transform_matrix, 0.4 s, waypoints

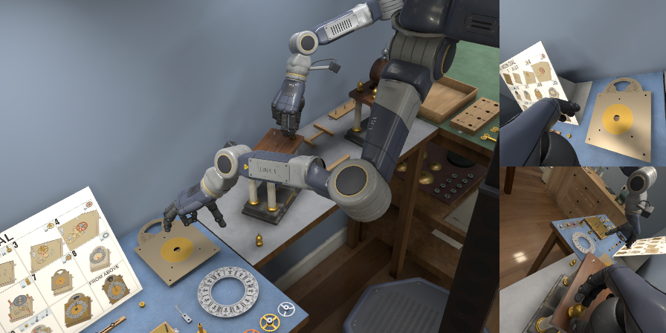R 442 112 1039, 0 0 -100, -17 98 0, 21, tips 15 29 125, 23 65 126, 7 65 125, -10 40 66, -21 40 59. L 468 507 992, 0 0 -100, -87 -49 0, 96, tips 13 16 122, 22 -115 120, 4 -116 123, -14 -114 119, -21 -38 54. Base. Camera -210 1108 1889, 49 -60 -63, -80 -59 -7
right matrix: -0.985 -0.174 -0.002 0.442 -0.174 0.985 -0.002 0.112 0.002 -0.001 -1.000 1.039; gripper: 0.021; thumb: 0.015 0.029 0.125; index: 0.023 0.065 0.126; middle: 0.007 0.065 0.125; ring: -0.010 0.040 0.066; little: -0.021 0.040 0.059
left matrix: 0.491 -0.871 -0.003 0.468 -0.871 -0.491 0.003 0.507 -0.004 0.001 -1.000 0.992; gripper: 0.096; thumb: 0.013 0.016 0.122; index: 0.022 -0.115 0.120; middle: 0.004 -0.116 0.123; ring: -0.014 -0.114 0.119; little: -0.021 -0.038 0.054
base: 0.000 0.000 0.000

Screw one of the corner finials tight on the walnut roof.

right matrix: -0.693 -0.721 -0.002 0.442 -0.721 0.693 0.003 0.114 -0.001 0.004 -1.000 1.039; gripper: 0.022; middle: 0.006 0.064 0.125; little: -0.021 0.039 0.060
left matrix: 0.491 -0.871 -0.003 0.468 -0.871 -0.491 0.004 0.507 -0.005 0.001 -1.000 0.992; index: 0.022 -0.117 0.119; middle: 0.004 -0.117 0.124; ring: -0.014 -0.115 0.119; little: -0.021 -0.037 0.055
